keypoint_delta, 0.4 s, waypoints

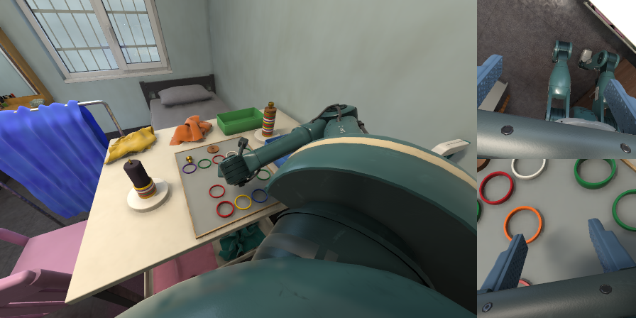R -4 421 425, 3 70 71, 100 0 -4, 67. L -391 147 -48, 0 100 0, 65 0 76, 110. Base. Head -50 41. Camera 490, 0 65 76, 100 0 0

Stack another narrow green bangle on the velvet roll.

R559513530591499517567499436 B500500500 E500500
